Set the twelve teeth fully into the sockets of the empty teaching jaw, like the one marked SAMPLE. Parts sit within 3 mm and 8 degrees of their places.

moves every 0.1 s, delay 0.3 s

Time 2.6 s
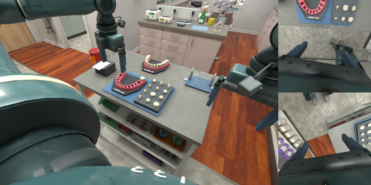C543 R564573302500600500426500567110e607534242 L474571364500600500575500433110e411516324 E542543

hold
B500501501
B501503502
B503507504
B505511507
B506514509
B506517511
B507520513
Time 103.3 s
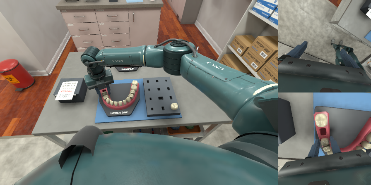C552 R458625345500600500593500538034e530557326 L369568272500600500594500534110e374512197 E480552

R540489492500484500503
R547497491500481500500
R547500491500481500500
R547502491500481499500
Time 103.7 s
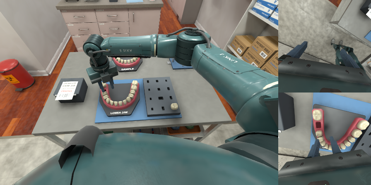C552 R469615343500600500585500552037e543552330 L369568272500600500594500534110e374512197 E480552

R547502491499481499503
R547501491499480500500
R547501490500480500500
R547502490500481499500
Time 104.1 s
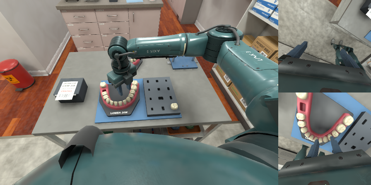C552 R492615338500600500564500577040e564551330 L369568272500600500594500534110e374512197 E480552

R546502491499482499503
R546501491499481500500e543490482
R547501491500481500500
R547501491500481500500
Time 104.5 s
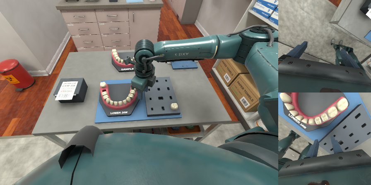C552 R510616334500600500542500591043e583550324 L369568272500600500594500534110e374512197 E480552

R547502491500481499500
R543505491500482500500
R538509492499483500503
R526513495499487499500
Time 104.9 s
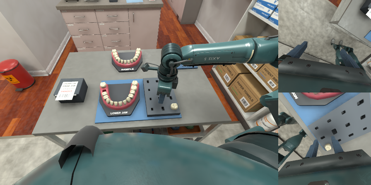C552 R530617330500600500515500599043e602546313 L369568272500600500594500534110e374512197 E480552

R512514498500492499500
R504509500500496500500
R501503500
hold
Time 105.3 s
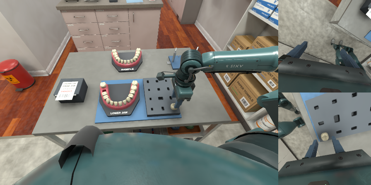C552 R542621328500600500495500600046e610546305 L369568272500600500594500534110e374512197 E480552

hold
R499506500
R499511500
R499515500
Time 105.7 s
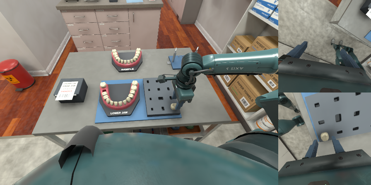C552 R542622328500600500494500600046e611546305 L369568272500600500594500534110e374512197 E480552

R499516500
R500514500
R500511500
hold
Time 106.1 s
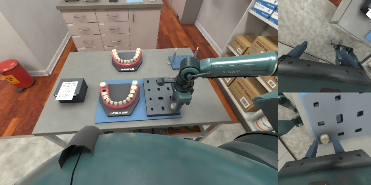C552 R542628328500600500494500600046e609548306 L369568272500600500594500534110e374512197 E480552

hold
hold
R500500500500500500460
R500500500500500500460
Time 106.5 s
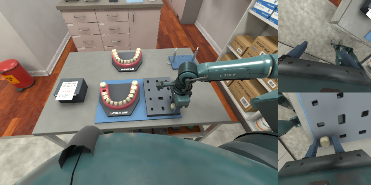C552 R542631327500600500494500600046e609549306 L369568272500600500594500534110e374512197 E480552

R500500500500500500460
hold
hold
hold
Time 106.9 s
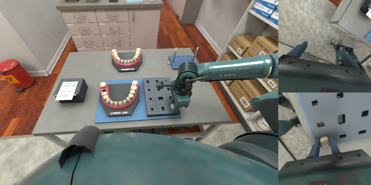C552 R542631327500600500494500600029e609549306 L369568272500600500594500534110e374512197 E480552

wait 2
R500493500
R500484500
R499472500500503500500
R496464501500507500500
R487463504500512500500
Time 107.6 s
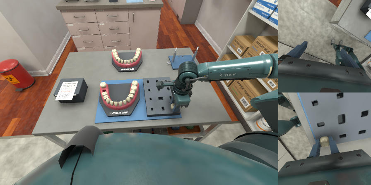C552 R542628327500600500494500600028e609548306 L369568272500600500594500534110e374512197 E480552

R476470507500516499500e483491519
R465482510500518499500e472495528
R458493512500518500500
R456500512500518500500
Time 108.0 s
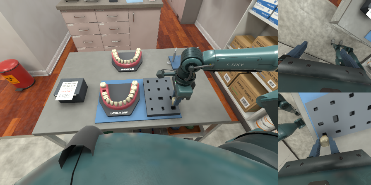C552 R538614329500600500508500600028e607544309 L369568272500600500594500534110e374512197 E480552

R456501512500518500500
R455501512500518500500
R455501512501518501500
R455501512501519501500
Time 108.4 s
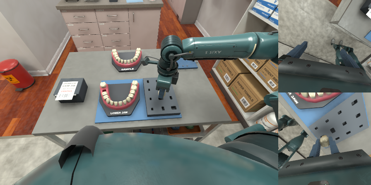C552 R520611334501600500534500594028e590546321 L369568272500600500594500534110e374512197 E480552

R456501512500519500500
R456501512500518500500
R456501512501518500500
R456501512501518501500
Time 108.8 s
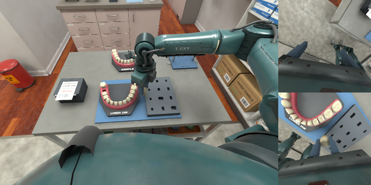C552 R498612340500600499562500578028e571548329 L369568272500600500594500534110e374512197 E480552

R456501512500518501500
R456501512500518500500
R456501512501518500500
R458500511501517500500
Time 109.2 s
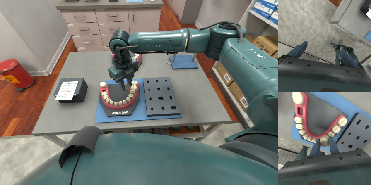C552 R482612345500600500579500562028e552550331 L369568272500600500594500534110e374512197 E480552

R462500511500516500500
R471500509500512501500
R481500506501508501500
R491500503
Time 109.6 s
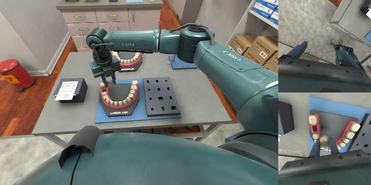C552 R463613350501600499592500538028e531551328 L369568272500600500594500534110e374512197 E480552

hold
hold
hold
hold
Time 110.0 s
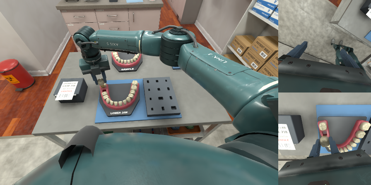C552 R456613352500600500596500529028e526551326 L369568272500600500594500534110e374512197 E480552

R500506500
R500513500
R500520500
R500522501
R500519500
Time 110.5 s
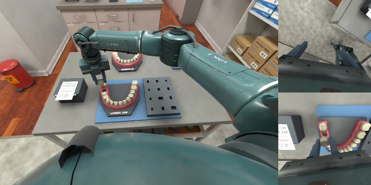C552 R456615352500600500596500529028e525552326 L369568272500600500594500534110e374512197 E480552

R500514500
R500511500
R500511500
R500510500
